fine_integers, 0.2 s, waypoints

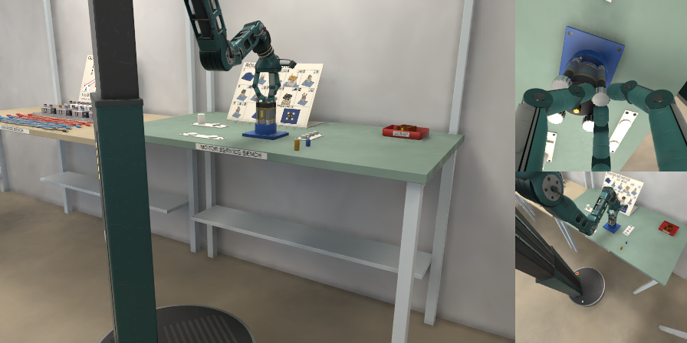R 452 295 1002, 1 0 -100, -92 -38 -1, 17, tips 0 -17 151, 14 8 151, -15 9 151. Base. Camera -227 -1204 1166, 38 89 -26, 92 -39 0
45176,29521,100165,-26089,17468,-101,1742,0,-1739,15055,1435,828,15095,-1478,853,15070,0,0,0

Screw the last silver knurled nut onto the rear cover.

45169,29537,100155,-25458,18364,34,163,0,-873,14696,23,79,14336,-157,99,14326,-3,-3,-2
